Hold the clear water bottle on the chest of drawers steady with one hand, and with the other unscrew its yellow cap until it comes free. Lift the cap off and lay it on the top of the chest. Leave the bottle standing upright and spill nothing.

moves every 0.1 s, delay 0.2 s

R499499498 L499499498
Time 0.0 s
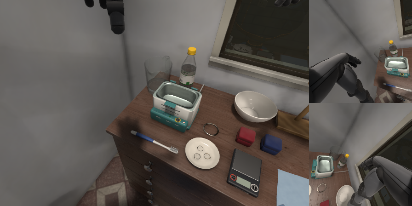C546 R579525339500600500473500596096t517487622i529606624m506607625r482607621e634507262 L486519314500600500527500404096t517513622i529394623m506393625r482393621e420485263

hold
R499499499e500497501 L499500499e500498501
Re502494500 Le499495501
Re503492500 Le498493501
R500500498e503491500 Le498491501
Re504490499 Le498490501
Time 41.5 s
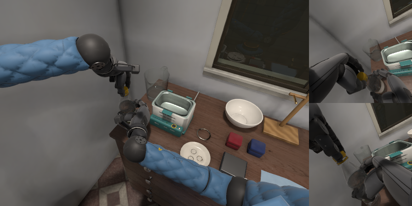C546 R476617353436539566572500570056t516510624i527581625m506583624r485579621e559616276 L475591352500600500509500400024t516472623i525432624m506431624r487458557e411538285

L502498499500459500500
L502497499500459500500
L502498500500459500500
L501498500500461500500e543504506
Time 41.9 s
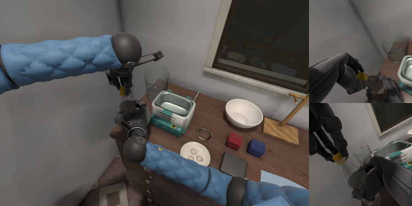C546 R476617353436539566572500570056t516510624i527581625m506583624r485579621e559616276 L476591353500600500567500425024t516472623i525432624m506432624r487458557e427538290

L501498499499469501500
L501497498500478501500
L500496498500489500500
L500495498t502489497i499507498m500506498r500499500
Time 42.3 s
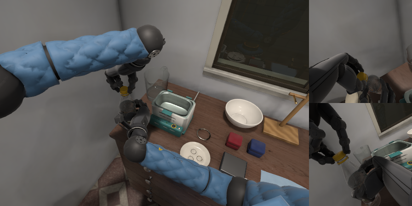C546 R476617353436539566572501570056t516510624i527581625m506583624r485579621e558616276 L476591353500600500594500465024t517472623i525432624m506432624r487458557e441539292

Lt502491498i500506499m500505499
L500497499m500504499
hold
hold
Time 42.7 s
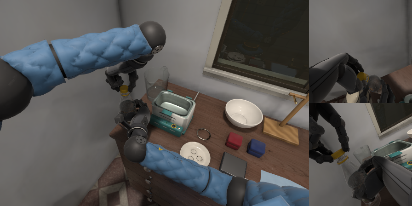C546 R476617353436539566572501570056t516510624i527581625m506583624r485579621e559616276 L476590353500600500595500468024t518472623i525432625m506432624r486457557e442539292

L499497499
L497488499500502500500
L493480499500505500500
L487485500500510500500
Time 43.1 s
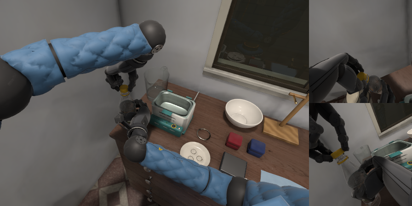C546 R476617353436539566572501570056t516510624i527581625m506583624r485579621e558616276 L476587353500600500594500466024t518472623i525432625m506432624r486457557e442538292

L481494501500515500500
L478499501500517500500t500490497
L478499501500517499500t500488497i500507498m500506498e465496494
L479499501500517499500t501487497i499508498e467496493
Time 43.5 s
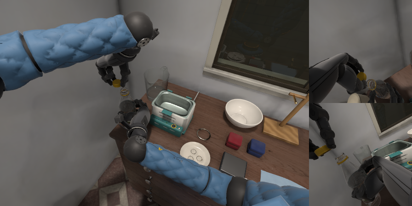C546 R476617353436539566572501570056t516510624i527581625m506583624r485579621e559616276 L468584354500600500585500448024t517472623i525432625m506432624r486457557e429535290

R500497499 L480499501500517500500t501486496m500507497e468498491
R501486499 L480499501500517500500t502484496i499510498m500509498e471498491
R502472500 L480499501500517500500
R503458500e496494512 L480500500500517500500
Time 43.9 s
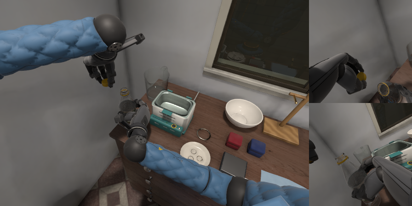C546 R476615353436540566572501570056t515510623i527581625m506583624r484579621e559616276 L459584355500600500568500427023t517472623i525433625m506432624r486457557e415533286

R504452500e494492515 L482502500500517500500
R506449501e492491516 L490508500500517500500
R509452502e495490518 L498514500500516500500
R521460505501498500500e515486526 L503517499500516499500
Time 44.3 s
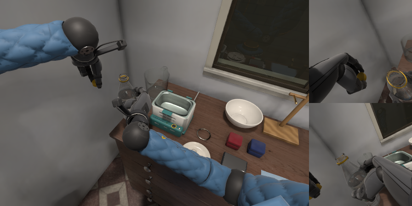C546 R478596354436540566572500570055t515510623i527581625m506583624r484580621e556613282 L452586356500600499546500411023t516472623i525433625m506433625r486457557e404535282

R533471509500495500500e533488522 L504518499501517499500
R543482512500494500500e540495507 L505519499501517500500
R546490512501494500500e546497499 L505518499500517500500
R547494513501494500500e552493498 L505519499500517500500
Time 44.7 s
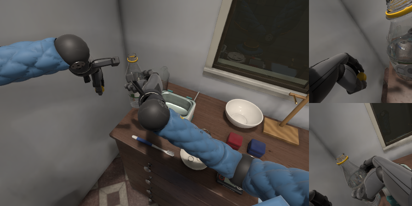C546 R491583358432540562567501574055t515510623i527581625m506583624r484580621e568609289 L453595356500600500522500402023t516472623i525433625m506433625r486457557e399540279

R547494514500494501500t507551483i498472493r501492499e554488497 L504519499500517500500
R546495515500494500500e553483496 L504519499500517500500
R544495519501494500500e551479496 L504518499500516499500
R539497526501493500500 L504519498500516499500
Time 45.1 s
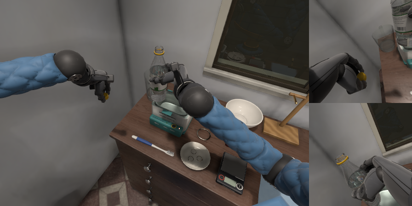C546 R511582364426540555560500580055t515510623i527581625m506583624r484579621e591604287 L455604356499600500495500400023t516472623i525433625m506433625r486457557e397545278

R534498533500493500500 L505519498501516500500
R530499537500493500500 L512524498501514500500
R528499539500492500500 L521528497500511499500
R526503539500493500500 L529530495500506500500
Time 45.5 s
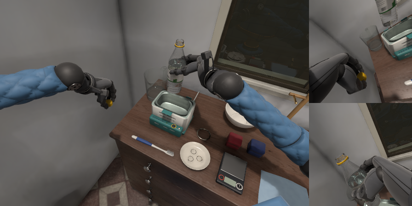C546 R528582381420540544548501587055t515510623i527581625m506583624r484579621e607593288 L460616356500600500470500405023t516472623i525433625m506433625r486457557e397550277

R524509537501494500500e510478512 L533530495
R517523527501496500500t508551483 L533531494
R511536517500498500500 L528532495e525520507
R503545508 L516531496e520518504
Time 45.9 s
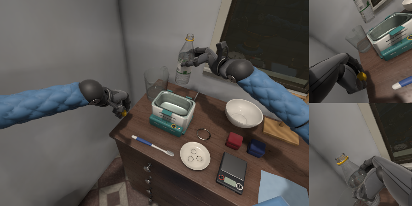C546 R536587394416539538541500591055t515510623i527581625m506583624r484579621e612585291 L472628354499600500467499406023t516472623i525433625m506433625r486457557e407560281

R500545504 L505528498
R499540501 L501521498
R499533500 L500514498
R499523500 L500506498
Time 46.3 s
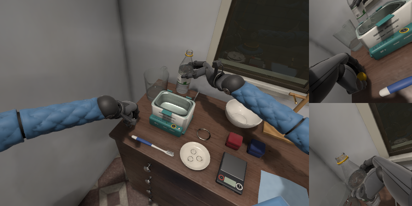C546 R538608397416539537540501591056t516510624i527581625m506583624r485579621e608591290 L477641354499600500467500406023t516472623i525433625m506433625r486457557e413567282

R499516499
R500510499
R500505499
R500502499
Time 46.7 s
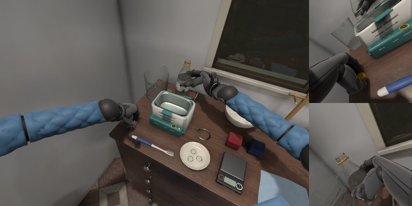C546 R538617398416539537541501591056t516510624i527581625m506583624r485579621e605594289 L477642354500600500467500406023t516473623i525434625m506433625r486457557e413568282

R499503498
hold
hold
Rt503540491i498478496m500488498r501495499 L499502498t502488497i500506498m500506497
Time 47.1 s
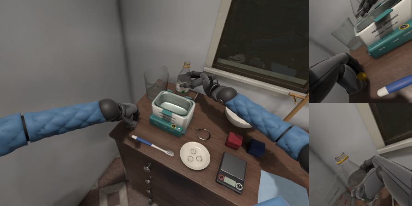C546 R538617398416539537541500591056t517510624i527581625m506583624r485579621e605594289 L477642354500600500467500406023t516473623i525434625m506433625r486457557e413568282

Rt501514499i499493499m500496499r500498500 L499501498t501496499i500502499m500502499
R499501498t500499500i500501500m500501500r500501500 L499500498t500501500i500499500m500499500
Rt500499500i500501500r500502500 L499498498i500499500m500499500
R499500497t500499500i500502500m500502500r500502500 L499488498t500502500i500498500m500498500
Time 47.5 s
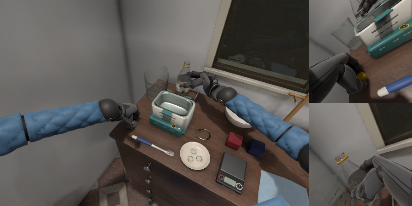C546 R538617398416539537541500591058t518508624i527582625m506584624r485579621e605594289 L477642354500600500467500406025t516474623i525433624m506432625r486457557e413568282

R501498496t500499500i500502500m500502500r500503500 L499475498t500502500i500498500m500498500
R511492493t500495499i500505500m500506500r500505500 L500462498t500506500i501494500m500494500r500501502e492478504
R522487489t499491499i501511500m500511500r499510500 L499457498t500511500i501489500m500490500r500501505e492474504
R532481484t499489499i502516499m500515500r499514500 L500460498t501509500i501491500r500503507
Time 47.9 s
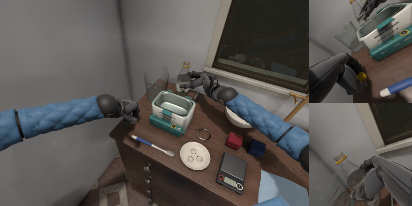C546 R540616397416539537541501591064t518506624i527586625m506587624r484583621e607593288 L477633354500600500467500406031t516477623i526430625m506429625r486457557e411562282

R537477482t499488500i501513500m500516500r499516500 L500466499m500495500r500502506
R534478483t500490500i501509500m500511500r499514500 L499473499r500501505
R527479486i500504500r499508500 L499481499
R520483489i500501500m500501500 L499490499
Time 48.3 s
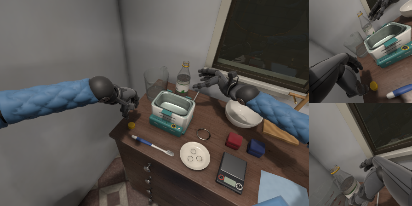C546 R555608390416539537541501591096t516491623i529603624m506605625r483601621e621583281 L477618354500600500467500406048t517485623i527421625m506420625r487460565e408554283

R514487492m500499500r500501500 Lr500500501
R506493495m500498500
hold
hold
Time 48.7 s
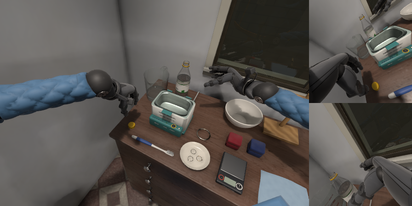C546 R561603387416539537541501591096t517489623i529603624m506606625r482604621e627576278 L477616354500600500467500406049t517486623i527421625m506420625r487460566e407553283

hold
hold
R500499498
hold
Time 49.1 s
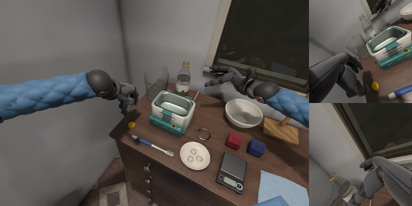C546 R561603387416539537541501591096t517489623i529603625m506605625r482604621e627576278 L477616354500600500467500406049t517486623i527421625m506420625r487460566e408553283

R499499498
hold
R499498498
hold
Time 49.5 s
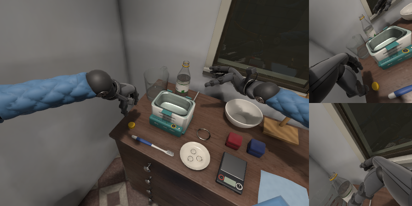C546 R561603387416539537541501591096t517489623i529603625m506605625r482604621e627576278 L477616354500600500467500406049t517486623i527421625m506420625r487460566e408553283

hold
hold
hold
hold
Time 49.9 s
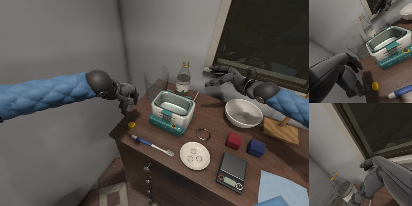C546 R561603387416539537541501591096t517489623i529603625m506605625r482604621e627576278 L477616354500600500467500406049t517486623i527421625m506420625r487460566e408553283

hold
hold
hold
hold
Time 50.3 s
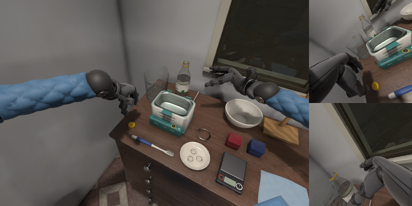C546 R561603387416539537541501591096t517489623i529603625m506605625r482604621e627576278 L477616354500600500467500406049t517486623i527421625m506420625r487460566e408553283

hold
hold
hold
hold
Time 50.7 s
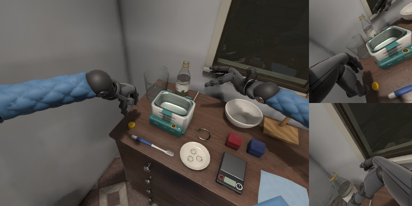C546 R562603387416539537541501591096t517489623i529603625m506605625r482604621e627576278 L477616354500600500467500406049t517486623i527421625m506420625r487460566e408553283

hold
hold
hold
hold
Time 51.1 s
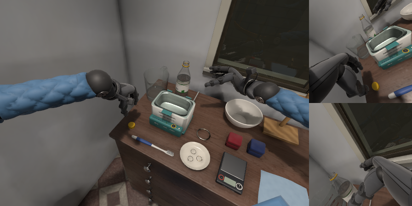C546 R562603387416539537541501591096t517489623i529603625m506605625r482604621e627576278 L477616354500600500467500406049t517486623i527421625m506420625r487460566e408553283

done
